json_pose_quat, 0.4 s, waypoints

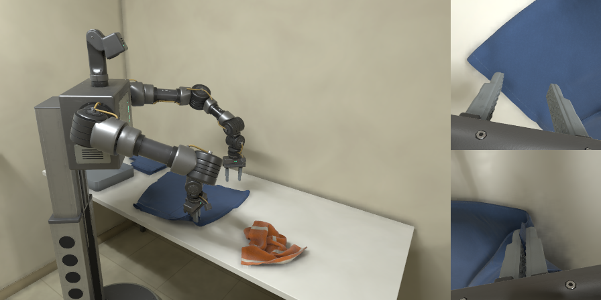R 414 -33 40, 6 23 -97, -64 -74 -22, 3. L 612 216 111, 0 -1 -100, -99 -12 0, 54. Base. Camera 359 -1270 850, 13 92 -36, 99 -12 4
{"right": {"position": [0.414, -0.033, 0.040], "rotation": [0.119, -0.932, 0.342, 0.010], "gripper": 0.003}, "left": {"position": [0.612, 0.216, 0.111], "rotation": [0.003, 0.748, -0.664, 0.001], "gripper": 0.054}, "base": [0.000, 0.000, 0.000]}

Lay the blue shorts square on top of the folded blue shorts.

{"right": {"position": [0.383, -0.038, 0.040], "rotation": [0.118, -0.930, 0.347, 0.014], "gripper": 0.000}, "left": {"rotation": [0.003, 0.749, -0.663, 0.000]}, "base": [0.028, 0.000, 0.012]}
